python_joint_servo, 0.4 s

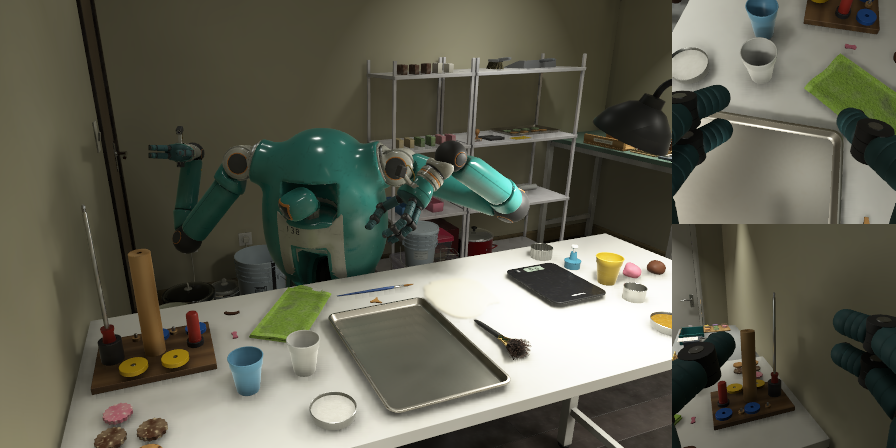R joints 20 35 124 142 -57 107 -89, 134 -431 371, 96 18 21, 17 -98 6, 60, tips 0 -39 146, 12 38 147, -12 38 147. L joints 19 73 22 131 -81 71 -93, 402 250 266, 51 -60 -61, -76 -64 -1, 65, tips 0 42 145, 12 -40 146, -12 -40 146. Torso joints 474. Base. Camera 1456 418 652, -91 -23 -33, -24 97 -3
right.servo_j([0.356, 0.606, 2.172, 2.486, -0.989, 1.869, -1.549])
right.gripper.move(0.060)
right.move_thumb(0.000, -0.039, 0.146)
right.move_index(0.012, 0.038, 0.147)
right.move_middle(-0.012, 0.038, 0.147)
left.servo_j([0.339, 1.280, 0.376, 2.280, -1.408, 1.240, -1.631])
left.gripper.move(0.065)
left.move_thumb(0.000, 0.042, 0.145)
left.move_index(0.012, -0.040, 0.146)
left.move_middle(-0.012, -0.040, 0.146)
torso.move(0.474)
base.move(0.000, 0.000, 0.000)

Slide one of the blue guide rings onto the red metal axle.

right.servo_j([0.373, 0.684, 1.915, 2.455, -1.097, 1.806, -1.368])
right.move_thumb(0.000, -0.040, 0.145)
left.servo_j([0.338, 1.279, 0.374, 2.279, -1.409, 1.240, -1.632])
left.gripper.move(0.066)
left.move_index(0.012, -0.041, 0.147)
left.move_middle(-0.012, -0.041, 0.147)
